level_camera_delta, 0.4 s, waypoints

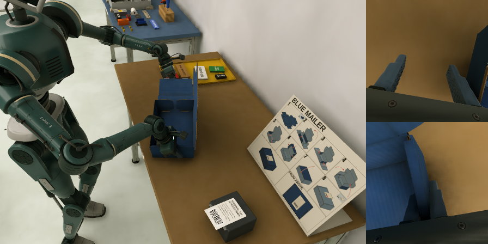R 26 879 814, 47 87 15, -2 18 -98, 9. L 13 838 1215, 45 78 -42, -3 -46 -89, 64. Base. Camera 1763, 3 66 75, 100 -4 0

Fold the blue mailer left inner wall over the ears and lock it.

R501506506480499499497 L504460435507500499501 B500500500
